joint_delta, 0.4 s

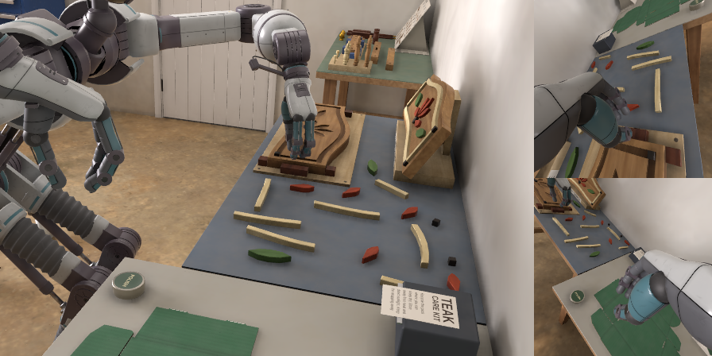R joints 143 113 -69 112 110 -92 -16, 399 -640 273, -1 0 -100, 94 35 -1, 23, tips 21 36 153, 33 80 155, 9 80 154. L joints 129 43 -87 117 85 -57 14, 664 -11 83, 1 1 -100, -46 89 1, 25, tips 21 -35 153, 34 -81 155, 9 -80 155. Torso joints 274. Camera 721 -1272 609, -9 89 -44, 99 12 6

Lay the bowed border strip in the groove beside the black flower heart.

R500500500500501500500501t500500500i500501500m500500500 L485355514387584505336501t500500500i500499500m500500500
